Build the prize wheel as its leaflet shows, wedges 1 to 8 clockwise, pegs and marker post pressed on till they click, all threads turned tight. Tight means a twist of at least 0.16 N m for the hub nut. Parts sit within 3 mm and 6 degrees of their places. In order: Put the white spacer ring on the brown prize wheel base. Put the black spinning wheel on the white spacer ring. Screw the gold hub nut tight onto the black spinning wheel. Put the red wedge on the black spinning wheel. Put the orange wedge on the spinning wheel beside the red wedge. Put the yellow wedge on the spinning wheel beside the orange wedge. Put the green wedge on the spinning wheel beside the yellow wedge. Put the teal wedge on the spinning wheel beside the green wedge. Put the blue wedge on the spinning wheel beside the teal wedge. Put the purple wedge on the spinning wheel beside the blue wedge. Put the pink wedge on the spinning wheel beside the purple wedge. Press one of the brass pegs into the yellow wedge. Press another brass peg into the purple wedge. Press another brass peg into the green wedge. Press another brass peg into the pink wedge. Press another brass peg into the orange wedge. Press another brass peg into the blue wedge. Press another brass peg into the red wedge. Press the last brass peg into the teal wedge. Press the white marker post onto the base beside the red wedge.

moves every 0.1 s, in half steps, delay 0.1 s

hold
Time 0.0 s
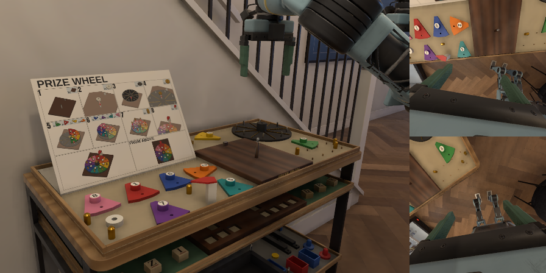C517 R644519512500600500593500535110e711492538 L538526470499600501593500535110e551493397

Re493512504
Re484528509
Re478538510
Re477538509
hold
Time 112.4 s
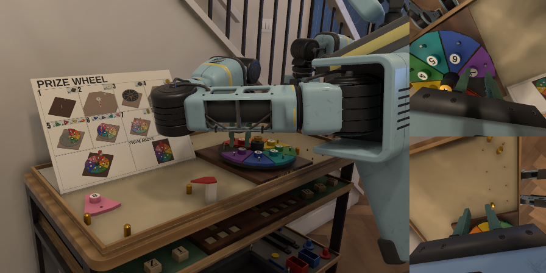C517 R582568542500600500563500422033e655517567 L524580491499600501400499495034e485539428

L415486444499416498500e485484410
L412492443500412500500e491490407
L413496445500414500500e497494415
L413500445500414500500e502494419
L412504443500414500503e506494424
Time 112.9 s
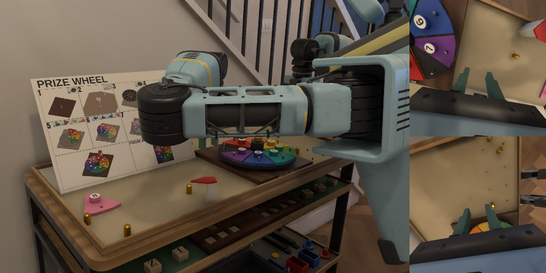C517 R582568541500600500563500422033e655517567 L501576475500600501434501425037e481536405

L410506444500414500500
L410506444500414500500
L412508443500412500500
L412508443500414500500
L412510443498414501500
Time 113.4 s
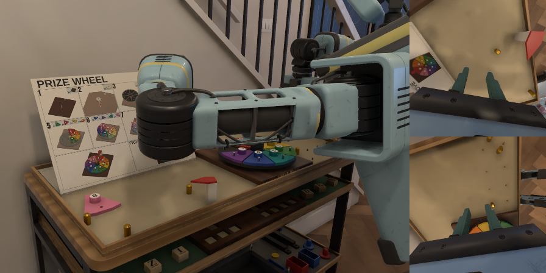C517 R582568541500600500563500422033e655517567 L476578460500600501512501401040e484535385

L413512445498414501500
L411514446500414500500
L410514444500414500500
L413516445500414500500e504492486
L416520445498416501500
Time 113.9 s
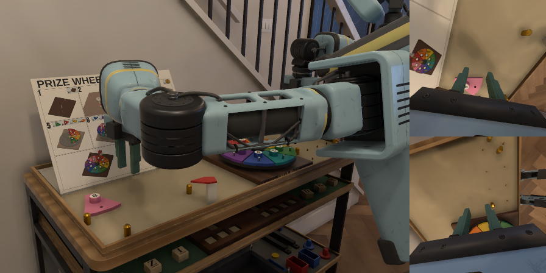C517 R582568541500600500563500422033e655517567 L452581444501600501581500441040e487535376

L428520455499430503500
L446522463498446501500
L466518480500466500500
L484514491501484502500
L495508498
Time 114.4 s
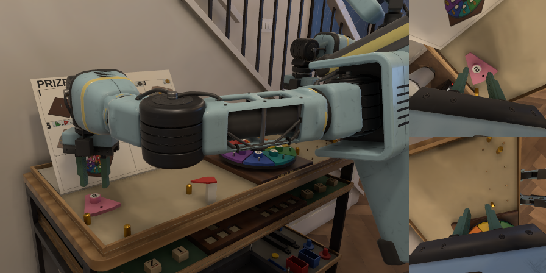C517 R582568541500600500563500422033e655517567 L437587434501600501599499490040e487535376

hold
hold
L500500500
L500502500
L502516499
L502532499
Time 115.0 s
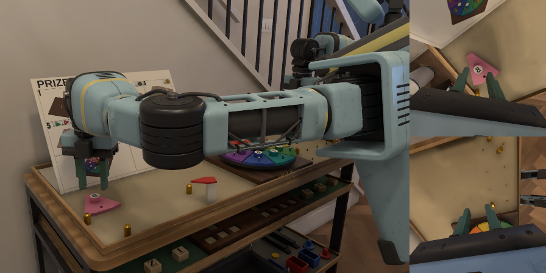C517 R582568541500600500563500422033e655517567 L437588434500600501600500490040e487535376

L500534500
L500528500
L500518500
L500510500
hold
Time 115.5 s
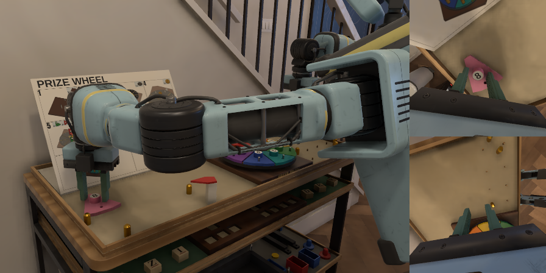C517 R582568541500600500563500422033e655517567 L437595434500600501600500490040e487537376

hold
L500500500500500500473
hold
hold
hold
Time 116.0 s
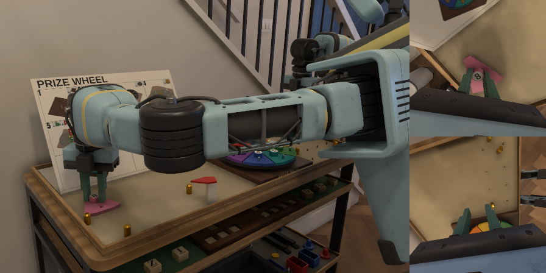C517 R582568541500600500563500422033e655517567 L437595434500600501600500490024e487537376

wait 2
R499510489500494500497 L501482502
R497524474500488500495 L507464505499504498500
R495546453500480500500e478514501 L531454524499524498500
R492564439500472500497e465524498 L561452549500546500500
R492566439500472500500e462526498 L579456566500562500500
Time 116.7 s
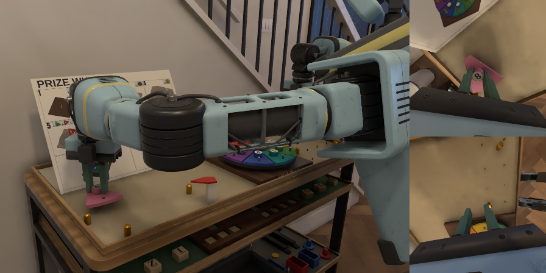C517 R581574536500600500569500428028e652519567 L440589436500600501598500483024e487536376

R494556451500478500500 L589466572500568500500
R497538470498486501500 L593474575500572500500
R499522485498492501500 L594478577501572497500
R500510496 L596482576501572497500e486498546
L596484576500574500500e486498558
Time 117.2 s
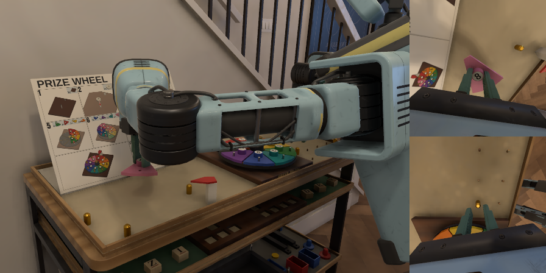C517 R580587525500600500581500442025e645525567 L464580456500600500568500427024e485536383

L596484576500574500500e486500567
L595488578499572498500e487502577
L594490577502572499500
L596492576502574499500
L596494576502572499500
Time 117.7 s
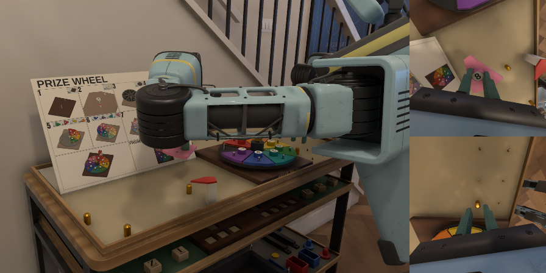C517 R580587525500600499581500442025e644526567 L490576477500600500505500400024e481536402

L595496578500572500500
L595500578500572500500e516498605
L593506575500570500500e522498600
L577510563502560499500e524504582
L561516549502548499500e523510563
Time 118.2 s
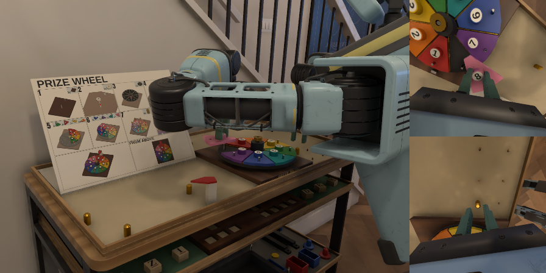C517 R580587525500600500581500442025e644525567 L516576498500600500440500420024e485536430

L536516528502528499500e515508535
L516514512500512500500
R499500498 L504508503500504500500
hold
hold
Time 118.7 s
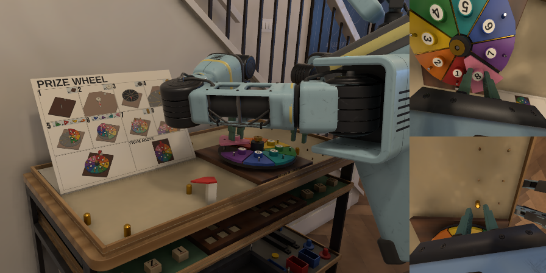C517 R580587524500600500581500442025e644525566 L525580505500600500422501437024e488538439

hold
L500504500
R500502500 L500510500
R500516500 L500516500
R500530500 L500518500
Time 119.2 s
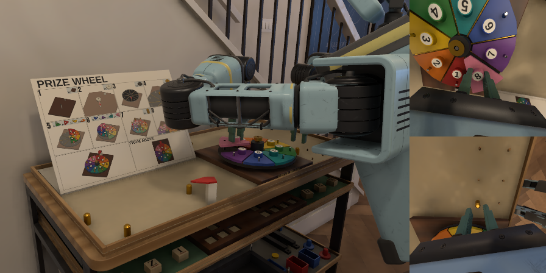C517 R580587524500600500581500442025e644525567 L525581505500600501422501437024e488539439

R500532500 L500520500
R500526500 L500520500
R500516500 L500516500
R500508500 L500510500
R500504500
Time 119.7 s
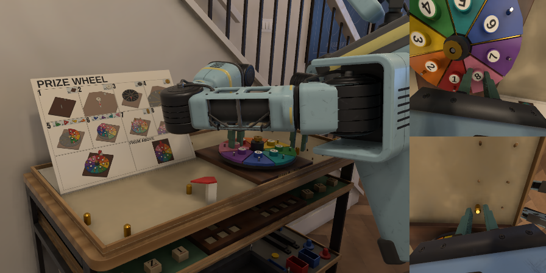C517 R580594524500600499581500442025e644529567 L525586505500600501422501437024e488541439

hold
hold
R500500500502500499475
hold
hold
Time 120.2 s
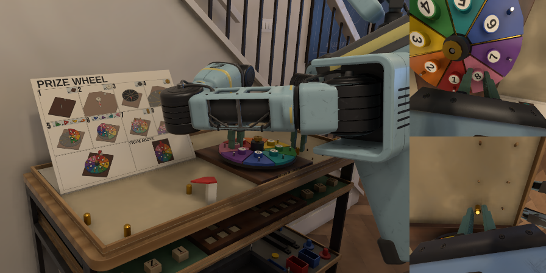C517 R580595524500600500581500442014e644530567 L525586505500600500422501437024e488542438

hold
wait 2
L500500500500500500510
L500500500500500500509
hold
hold
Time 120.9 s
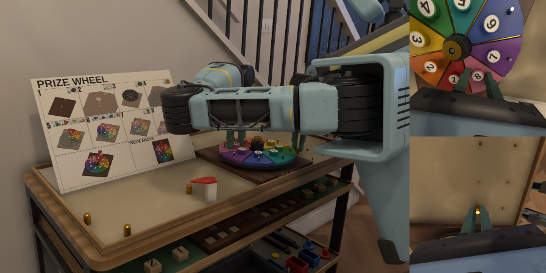C517 R580595524500600500581500442012e643530566 L525586505500600500422501437033e488542438

R500494500 L500492500
R500488500 L500474500
R500478500 L487460480500500500497
R497468499 L466456446
R480452493 L446468413
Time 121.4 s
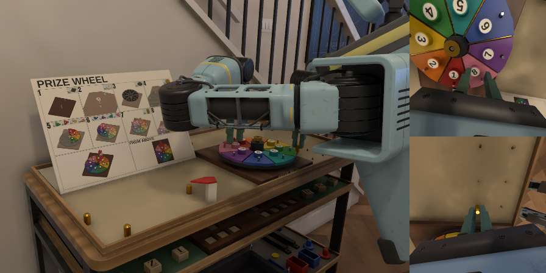C517 R580591525500600500581500442012e644528566 L523580502500600501422501437030e488539437

R451434485 L434488395e470488377
R430438481 L429504386500498500495
R424462477 L429512386
R438486481 L432520387497500499500
R463498490 L432524387
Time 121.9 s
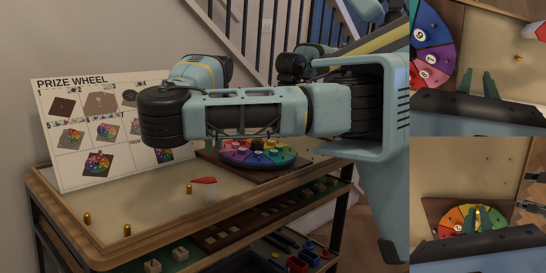C517 R565578520501600500581499442012e631522562 L505579473500600501423501436025e481537404

R485504497e487494493 L438526397
L451528417
L465524444
L479518470
L492512489
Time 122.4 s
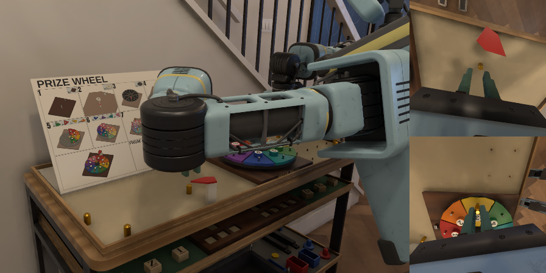C517 R562578519500600500581500442012e627521560 L491586451500600500423500437025e488536375

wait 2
L500500500
hold
R500504500
R500508500
R500512500
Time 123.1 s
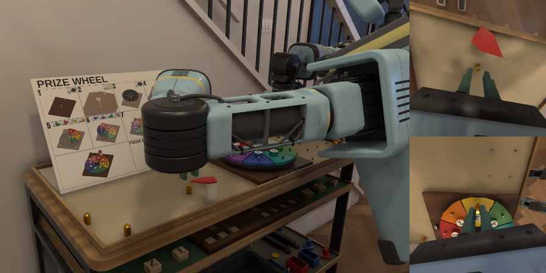C517 R562579519500600500581500442012e627521560 L491587450500600500423500437025e488536373

R500516500
R500522500
R500526500
R500528500
R500534500
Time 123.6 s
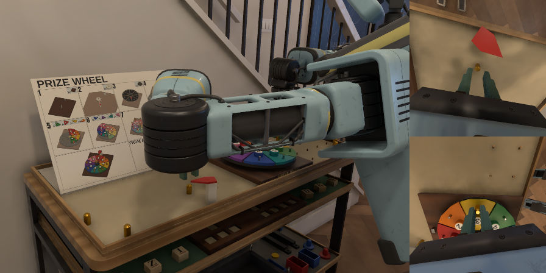C517 R562583519500600500581500442012e627523560 L491587450500600500423500437025e488536373

R502534499 L498510501
L498524501
R502522499 L498532501500498500500
R502510499 L498530501
R502500499 L498522501
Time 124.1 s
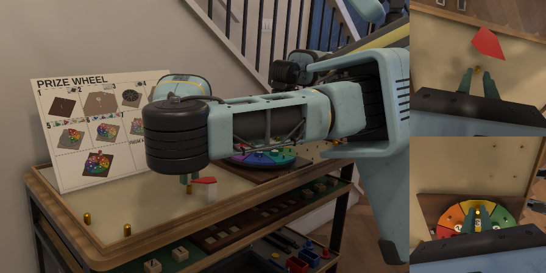C517 R562584520499600501581501442012e627524560 L491591449500600500423500436025e488536373

R500494500 L498512501
R500490500 L501504502
R500492500
L500500500
L500500500500500500475
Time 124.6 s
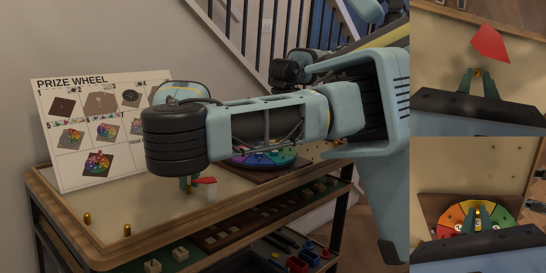C517 R562583519500600500581500442012e626524560 L491594450500600500423500436025e488537373

hold
hold
hold
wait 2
R500502500498502501507
R500504500500502500510
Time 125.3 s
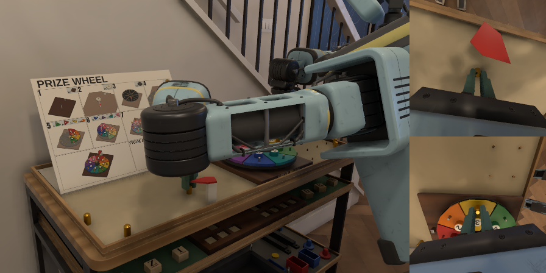C517 R562583519500600500581500442012e626523560 L491594450500600500423500436012e488537373

R500504500500500500508
R500500500
R502484499 L500492500
R508468502 L500484500
R541466517 L503474501
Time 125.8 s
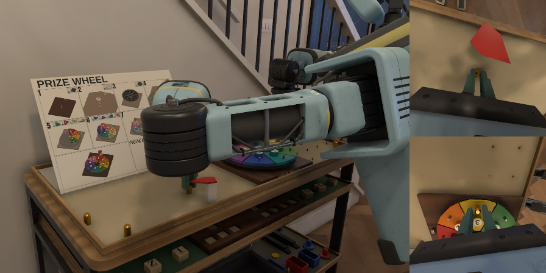C517 R562582519500600500581500441021e627523560 L491594450500600500423500436012e488537373

R578474531500500500503 L510466510
R604488541e607490538 L532456537e483496541
R615504545e623500529 L551450565e472494574
R617514548e630510523 L565454583e470502605
R616518546e634516512 L575464592e475506623
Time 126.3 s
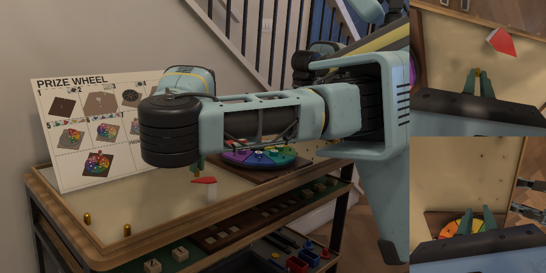C517 R583577528500600500581500441024e649521567 L497583457500600501423500436012e485536382

R616524546e640520497 L579474596e485504636
R612528544e636524490 L578482594e495502630
R595528537e616522478 L567490582e506502615
R572528527 L553500564e510502586
R543522516 L531506540
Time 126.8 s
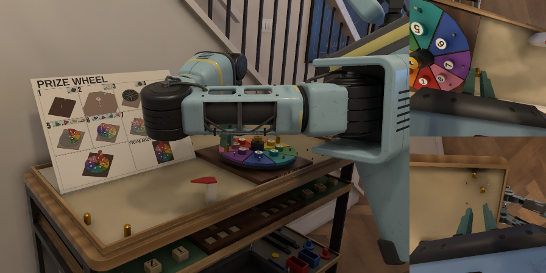C517 R613584540500600500581500441024e685526566 L517577482500600500423500436012e482537416

R520514507500500500500 L515510519
R506508503
hold
hold
L500500500
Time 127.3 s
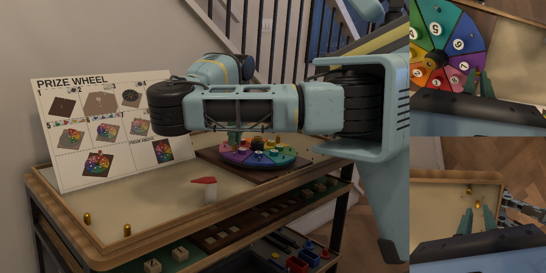C517 R619587542500600500581500441024e693528563 L522578488500600500423500436012e483538423

hold
L500506500
L500510500
L501516497
L499520498
L500522500
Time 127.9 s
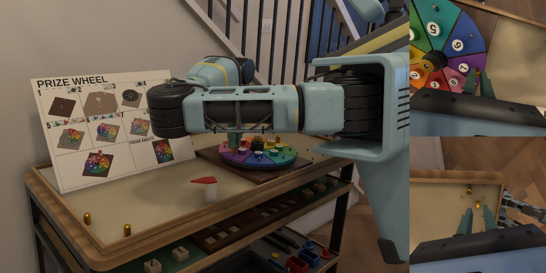C517 R619587542500600500581500441024e693528563 L522581488500600500423500436012e483539423

L500526500
L500530500
R500504500 L500534500
R498516501 L500528500
R498530501
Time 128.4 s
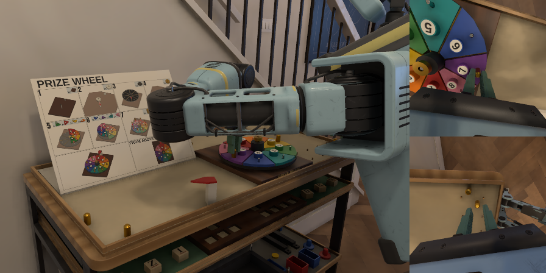C517 R619588542500600500581500441024e693528563 L522584488500600501423501436013e483541422

R496532502 L502516499
R498526501 L501504497
R498516501 L502496499
R500508500 L502490499
L500490500
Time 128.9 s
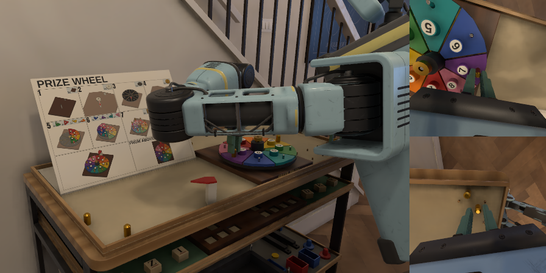C517 R619594542500600500581500441024e692531564 L522583488500600500423500436012e483541423

hold
R500500500
R500500500500500500476
hold
hold
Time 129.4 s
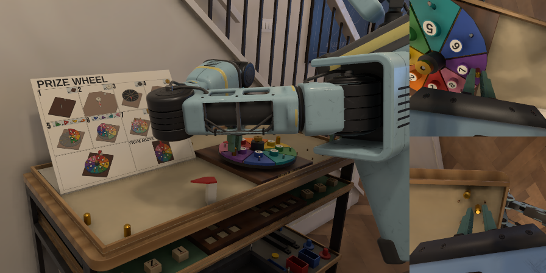C517 R619594542500600500581500441014e692531563 L522583488500600500423500436012e483540423

hold
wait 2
L500502500500498500507
L500504500500498500510
L500504500500500500508
L500500500
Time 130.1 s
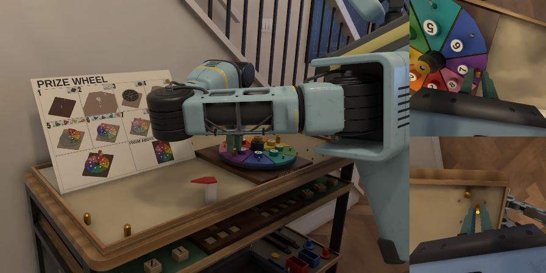C517 R619594542500600500581500441012e692531564 L522583488500600500424500435022e483540423

R500494500 L500484500
R500484500 L496468505500494500500
R496472497 L480466527496464502500
R488464491 L464474551493432504503e509472545
R461456471 L454488566490414507500e513458557
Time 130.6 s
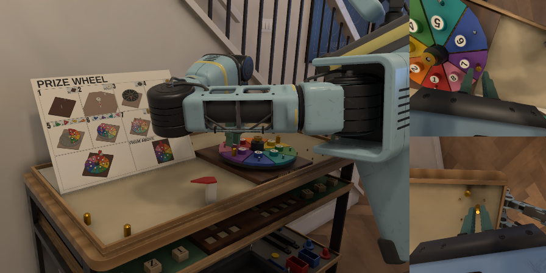C517 R619591541500600500581500441012e692530564 L520578490500600499432499427021e484538425

R434452449e403468523 L448500572491404509500e518468563
R410456430e369464523 L444508573493402513500e523486563
R399466423e352470516 L444512573494402515500e528494564
R397476419e349476498 L447516574495402516500e534498570
R399482418e354480483 L449520573496404518500e540500574
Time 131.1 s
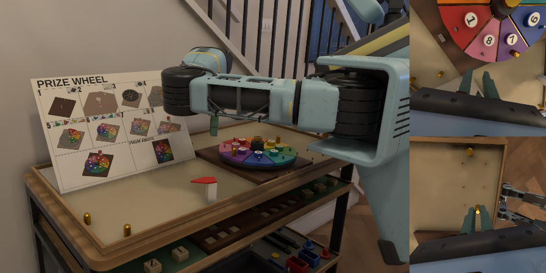C517 R600580527500600500581500442012e665522568 L506577509497599489514490401024e489532442

R404488423e365486473 L449522571496408518500e546502573
R408492427e378488464 L453524564497414520500
R417498436 L458526557497424520500
R429504445 L465526549498436517500
R450508463 L478522535499456512500
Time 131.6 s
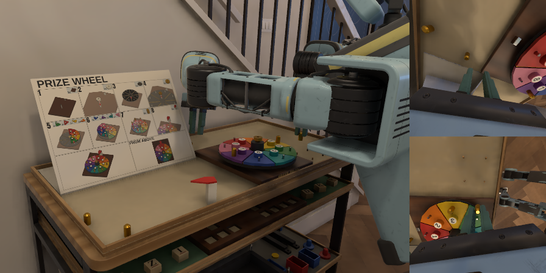C517 R574577507501600500581500441012e629518560 L493583528494598480584494446024e503532462

R473510480 L488518520500478509500
R489508492 L495512507500492504500
hold
hold
R502504499
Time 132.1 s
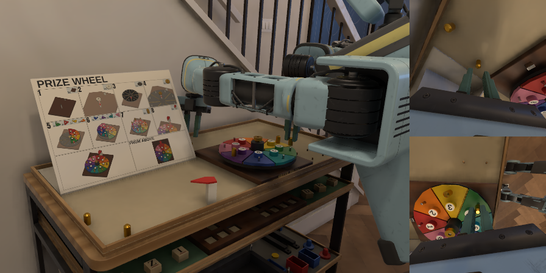C517 R567578501500600500581500441012e620520556 L489587533493597477594499466024e511534470

R502510499
R502516499502502499500
R500518500
R499522498500500500500
R500526500
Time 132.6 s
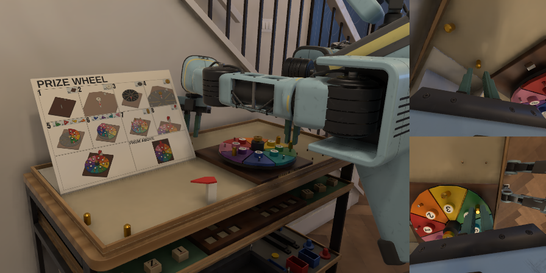C517 R567581501500600501580500441012e620521556 L489587533493597478594499465024e510534470

R500530500
R501534502 L498504501
R501528502 L499518503
R501526502 L499532503
R499514503 L498532501
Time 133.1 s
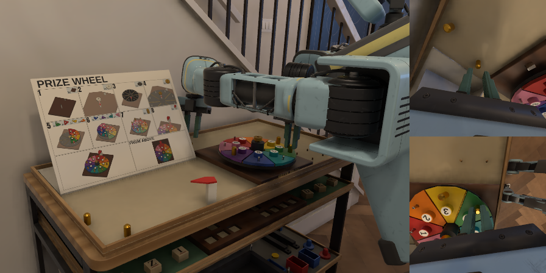C517 R567584501499600501581501441013e620523556 L490588532492597478594499465024e511534470

R499502503 L496526502
R499494503 L496516502
R499490503500498500500 L500510500
R500490500
hold
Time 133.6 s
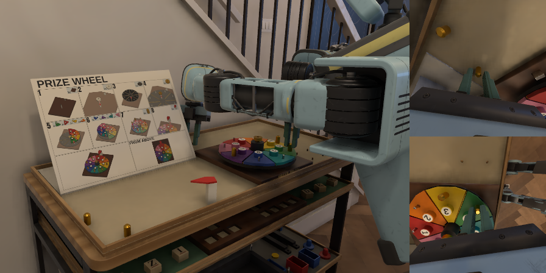C517 R567583501500600500581500442012e620523556 L489594533493597478594499465024e511538470

hold
R500498500 L500500500500500500476
hold
hold
hold
